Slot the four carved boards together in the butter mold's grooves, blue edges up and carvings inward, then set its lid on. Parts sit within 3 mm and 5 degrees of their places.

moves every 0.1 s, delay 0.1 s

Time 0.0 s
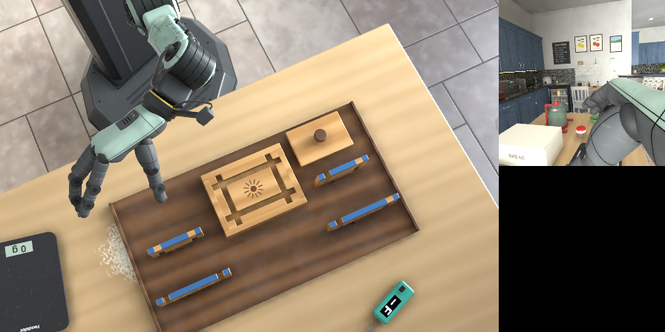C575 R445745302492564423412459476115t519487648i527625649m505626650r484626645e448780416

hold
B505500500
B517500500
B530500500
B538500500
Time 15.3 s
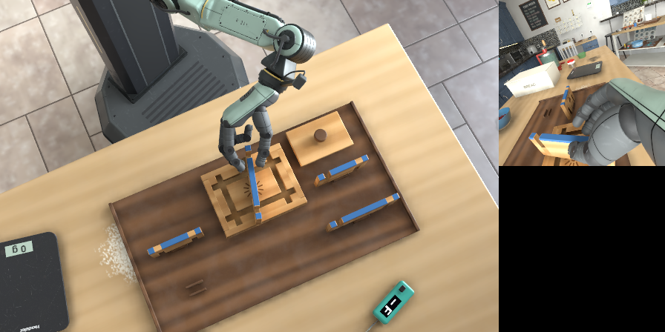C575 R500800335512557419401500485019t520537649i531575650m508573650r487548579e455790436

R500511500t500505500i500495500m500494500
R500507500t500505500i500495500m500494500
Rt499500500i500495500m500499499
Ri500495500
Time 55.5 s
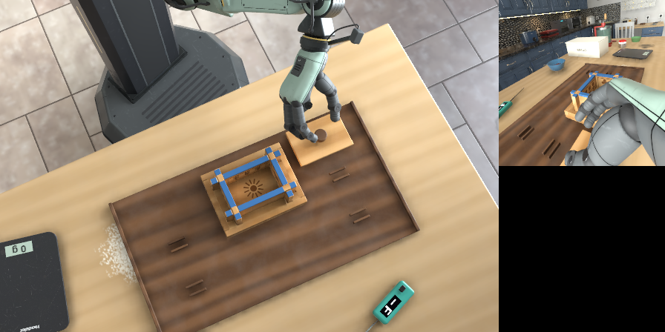C575 R540800356541574447421499438050t519522649i531590650m509590650r487548580e463789437

R500510502501499500500
hold
R500501500
hold
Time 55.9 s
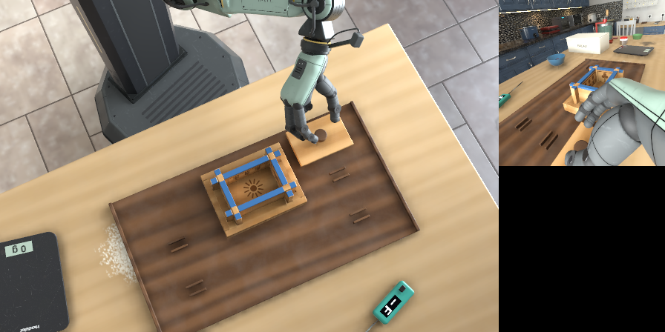C575 R540803357542574448422500438050t519522649i531590650m509590650r487548580e462789437

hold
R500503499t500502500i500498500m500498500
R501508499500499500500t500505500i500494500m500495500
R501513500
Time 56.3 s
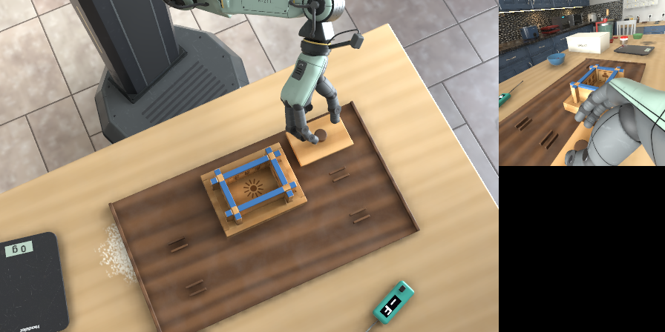C575 R541805356542574448422500437045t519524649i531588650m509588650r487548580e461789437

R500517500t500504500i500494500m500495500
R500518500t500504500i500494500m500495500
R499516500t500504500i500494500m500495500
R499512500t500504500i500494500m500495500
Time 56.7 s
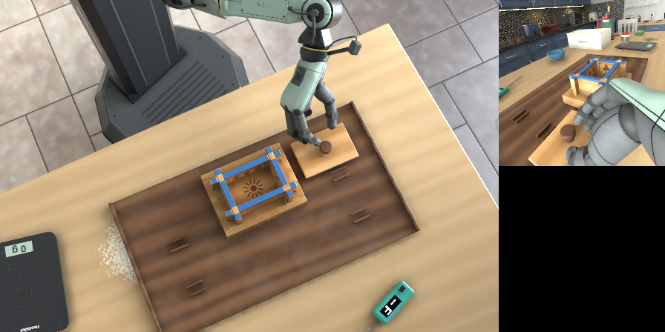C575 R540812356542574448422500437033t519529649i531580650m509581650r487548580e460790438

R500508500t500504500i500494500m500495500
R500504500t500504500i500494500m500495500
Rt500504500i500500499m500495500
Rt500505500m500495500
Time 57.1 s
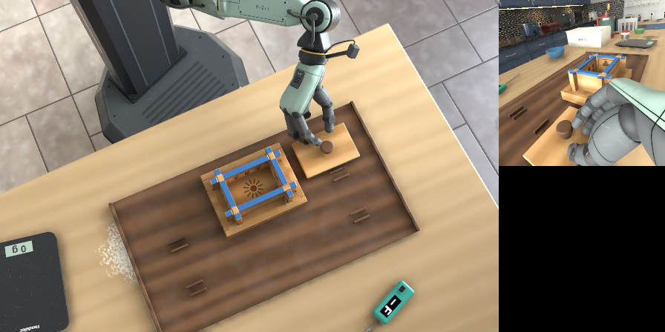C575 R540814356542574448422500437022t520533649i531574650m509575650r487548580e459790438

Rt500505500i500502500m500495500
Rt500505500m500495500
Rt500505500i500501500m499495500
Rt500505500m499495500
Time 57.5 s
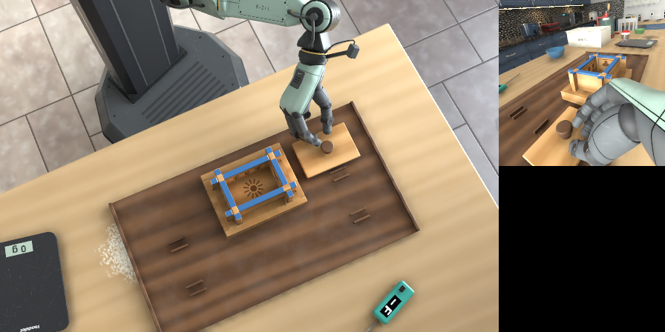C575 R540814356542574448422500437014t520540649i531576650m508569650r487548580e459790438

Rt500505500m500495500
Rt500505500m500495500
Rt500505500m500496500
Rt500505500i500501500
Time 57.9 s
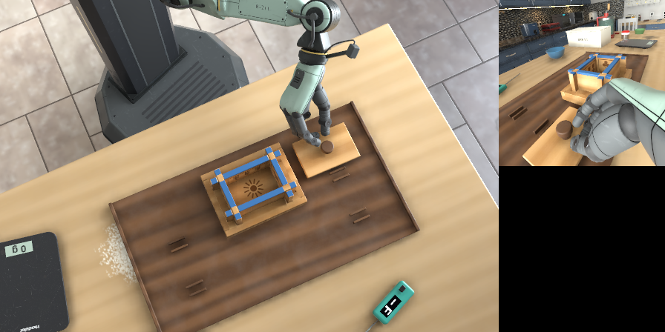C575 R540814356542574448422500437005t520546649i531577650m508563650r487548580e459790438

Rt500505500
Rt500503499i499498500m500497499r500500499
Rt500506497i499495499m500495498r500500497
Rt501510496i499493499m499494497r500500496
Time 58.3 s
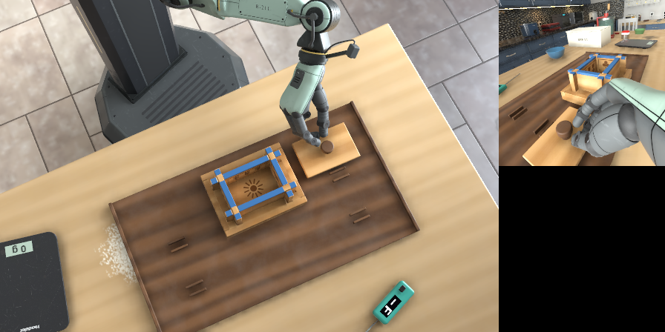C575 R540814356542574448422500437000t520550648i530575649m508562650r487548578e459790438

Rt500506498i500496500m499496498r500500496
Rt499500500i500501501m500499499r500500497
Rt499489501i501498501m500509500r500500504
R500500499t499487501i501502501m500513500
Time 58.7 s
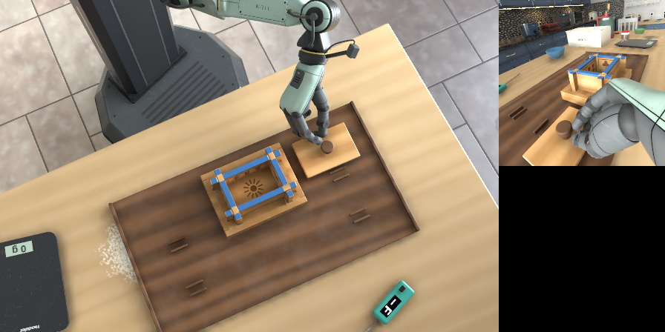C575 R540814356542574448422500437000t520549648i530573650m508563649r487548576e459790438

R500499499t499486501i500505500m500514501
R499498499t500488501i500511500m500515501
R499498499500501500500t500489500i500511500m500512500
R499499498t500490500i500509500m500509500
